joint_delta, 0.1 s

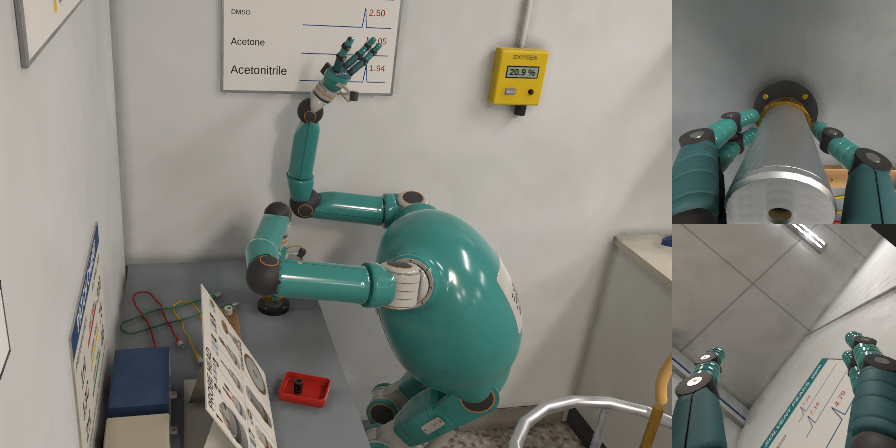R joints 120 12 5 98 -3 26 54, 273 -92 1555, -54 4 84, -33 -93 -17, 126, tips 0 -75 146, 12 74 147, -12 74 147. L joints 118 55 -70 114 -81 91 -165, 440 60 879, 1 -3 -100, -32 95 -3, 56, tips 0 39 146, 12 -35 147, -12 -34 147. Torso joints 349. Base. Camera 50 1701 1872, 13 -90 -42, -98 -17 8

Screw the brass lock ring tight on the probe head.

R499500500500500500500500t500500500i500500500m500500500 L531505508488533517493510t500507500i500492500m500492500 B500500500
